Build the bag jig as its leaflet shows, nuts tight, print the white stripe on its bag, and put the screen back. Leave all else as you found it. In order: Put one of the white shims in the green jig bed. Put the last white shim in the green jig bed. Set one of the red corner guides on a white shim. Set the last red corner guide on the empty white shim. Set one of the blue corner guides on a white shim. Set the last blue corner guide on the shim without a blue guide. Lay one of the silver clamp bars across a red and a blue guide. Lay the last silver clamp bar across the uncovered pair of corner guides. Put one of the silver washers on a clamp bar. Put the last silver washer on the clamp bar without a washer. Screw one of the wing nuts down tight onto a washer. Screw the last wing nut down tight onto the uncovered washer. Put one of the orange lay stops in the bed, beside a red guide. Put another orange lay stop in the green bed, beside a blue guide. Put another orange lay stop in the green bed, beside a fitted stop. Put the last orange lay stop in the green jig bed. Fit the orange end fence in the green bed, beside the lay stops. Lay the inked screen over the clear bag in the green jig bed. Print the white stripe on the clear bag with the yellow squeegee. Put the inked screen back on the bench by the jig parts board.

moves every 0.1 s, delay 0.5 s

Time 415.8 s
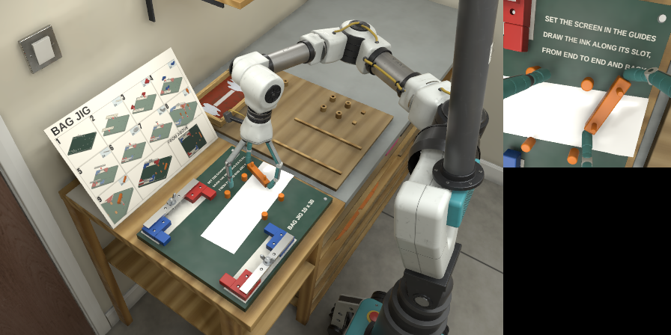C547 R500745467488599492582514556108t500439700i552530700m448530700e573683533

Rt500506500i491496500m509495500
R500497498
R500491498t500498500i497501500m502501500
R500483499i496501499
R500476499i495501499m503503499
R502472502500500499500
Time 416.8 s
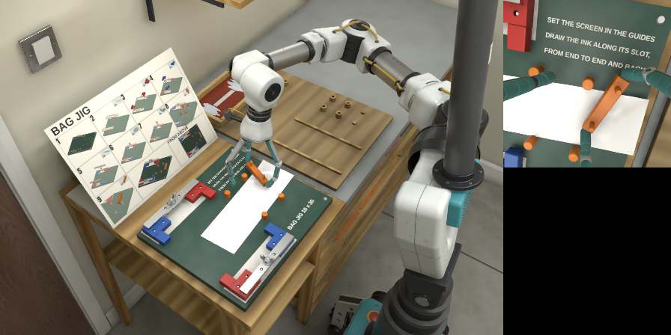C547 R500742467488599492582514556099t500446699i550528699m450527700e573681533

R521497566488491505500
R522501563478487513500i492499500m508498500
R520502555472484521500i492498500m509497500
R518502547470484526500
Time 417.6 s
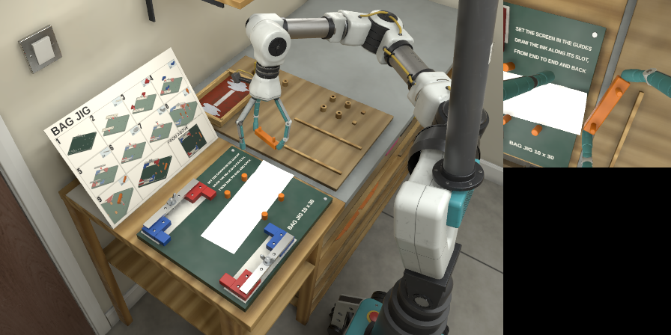C547 R508732492488597481576521561100t500446700i549528699m450529699e595681541

R506518521483494521500i489498500e521520494
R504521510m511497500
R501515502i488497500m512498500
R500508498500500501500
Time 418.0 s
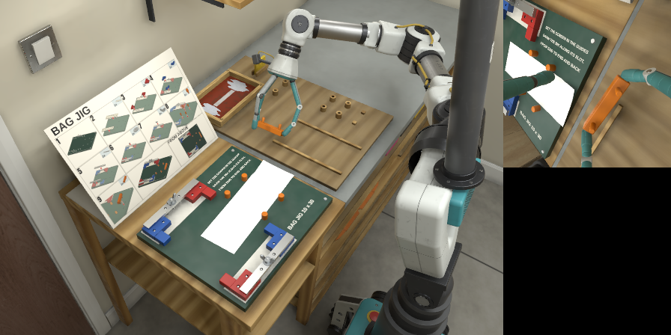C547 R512731506465572440547569555099t500446699i549528699m451528699e627697543

R500501498i487497500
Rm513498500
Ri487497500
Ri486497500m514497500
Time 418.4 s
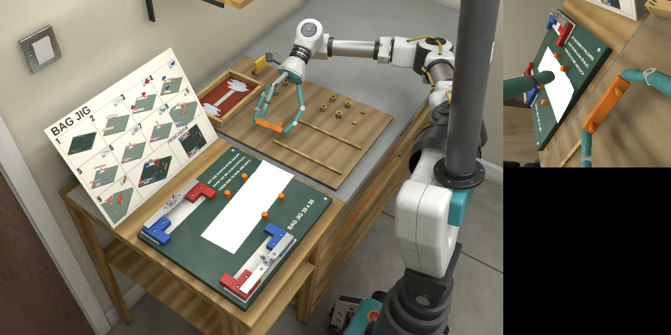C547 R514736513455550426526586543099t500446700i549528699m451527699e633702541

R501501499
R501504499m515497499
R501506499501499501500
R501507499i485497499m516497499
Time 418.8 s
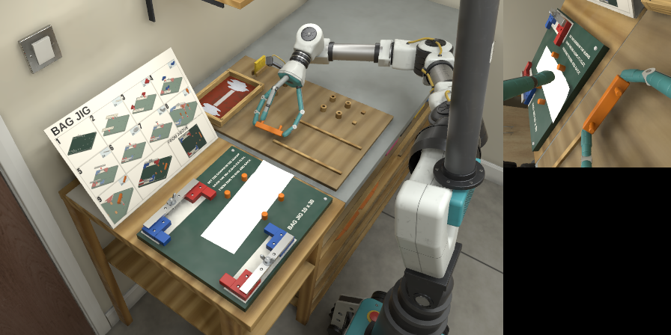C547 R514738512455550426526587543098t500446700i549527700m451527700e633702541

R501506499
R501505499i484497499
R501504500m516498499
R501503501i483496499m517498499
R502503502i483497499
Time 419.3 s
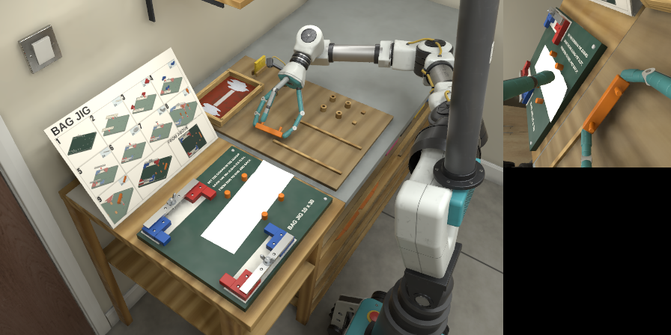C547 R514740513455550426525587543098t500446699i549528700m451527700e633703541

R502503502
R502502501i483498499m518500499
Ri482499499
R501500500m519501499
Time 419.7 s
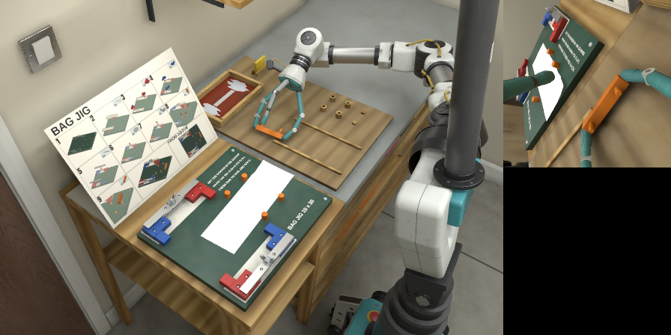C547 R514742513455550426524587544098t500446699i549527700m451526700e633703541

Ri482500499
Rm520502498
Ri481500499
Ri481501499
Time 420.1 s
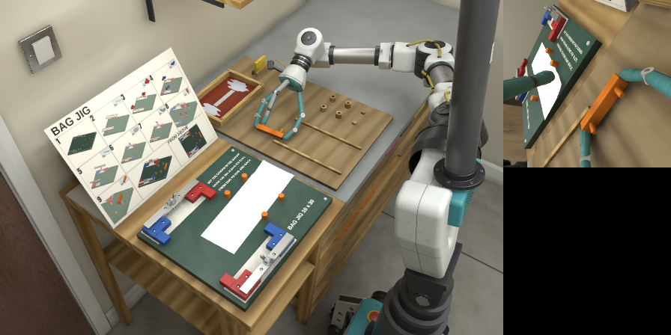C547 R515742514455550426525587544097t500446700i549525699m451525699e633704541

Rt500497500i483503499m518504499
Rt500491500i489506500m512507500
Rt500489500i493509500m508510500
Ri495508500m506509500
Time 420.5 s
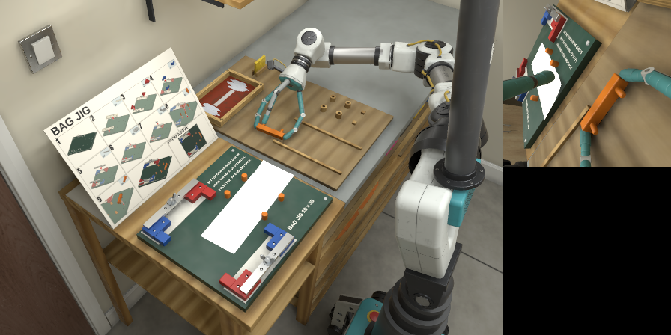C547 R515742514455550426525587543097t500446700i549526699m451526699e633704541

Ri496507500m505509500
Ri497506500m503508500
Ri499505500m502508500
Ri500505500m500509500
